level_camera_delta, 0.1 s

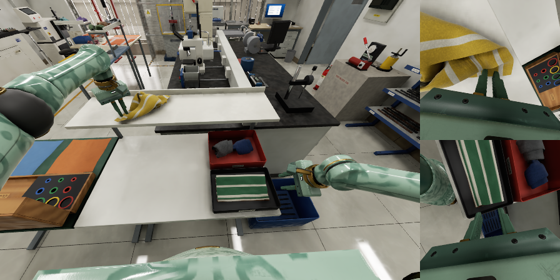R 288 514 246, -26 91 32, 0 -33 94, 35. L -380 372 499, -3 100 2, -70 -1 -72, 12. Base. Head -3 48. Camera 687, 0 74 67, 100 0 0

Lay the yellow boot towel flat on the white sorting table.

R500500500 L500501500500500500498 B500500500 E499500
